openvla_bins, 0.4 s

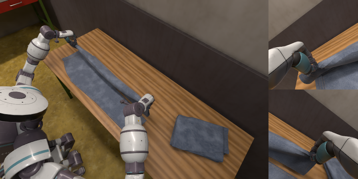R 93 104 1045, 17 37 91, 68 -71 16, 0, tips 21 46 153, 30 64 155, 6 63 153. L -553 -436 1385, 17 37 91, -68 71 -16, 0, tips 20 -46 154, 30 -62 155, 6 -60 153. Base. Camera 1102, 3 -56 -83

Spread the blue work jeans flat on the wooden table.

96 166 127 142 140 120 0 128 128 128 128 128 128 128 128 128 100 163 130 143 141 120 0 128 128 128 128 128 128 128 128 128 128 128 128
